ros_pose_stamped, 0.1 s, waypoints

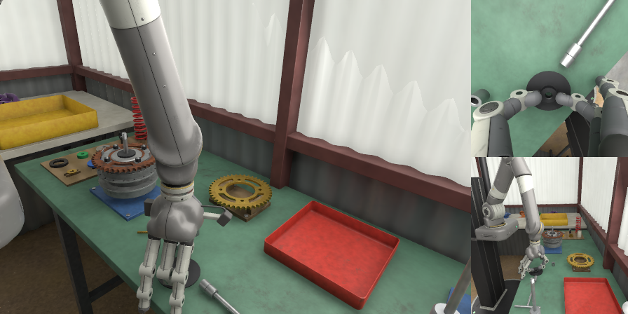R 381 -167 756, -4 -3 -100, -80 -60 5, 23, tips 0 -26 159, 30 95 177, 0 21 161, -30 94 176. Base. Camera 140 -581 1243, 61 66 -44, 75 -66 5
pose: {position: {x: 0.3812, y: -0.1668, z: 0.7562}, orientation: {x: 0.895, y: -0.446, z: -0.011, w: 0.022}}
gripper: {position: 0.0235}
thumb: {thumb_x: 0.0000, thumb_y: -0.0258, thumb_z: 0.1586}
index: {index_x: 0.0303, index_y: 0.0945, index_z: 0.1766}
middle: {middle_x: 0.0000, middle_y: 0.0210, middle_z: 0.1606}
ring: {ring_x: -0.0303, ring_y: 0.0941, ring_z: 0.1764}
base: {forward: 0.0000, left: 0.0000, turn_left: 0.000}

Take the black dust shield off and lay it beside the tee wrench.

pose: {position: {x: 0.3813, y: -0.1666, z: 0.7575}, orientation: {x: 0.897, y: -0.442, z: -0.012, w: 0.024}}
gripper: {position: 0.0096}
thumb: {thumb_x: 0.0000, thumb_y: -0.0238, thumb_z: 0.1576}
index: {index_x: 0.0303, index_y: 0.0950, index_z: 0.1761}
middle: {middle_x: 0.0000, middle_y: 0.0170, middle_z: 0.1596}
ring: {ring_x: -0.0303, ring_y: 0.0955, ring_z: 0.1757}
base: {forward: 0.0002, left: 0.0000, turn_left: 0.000}
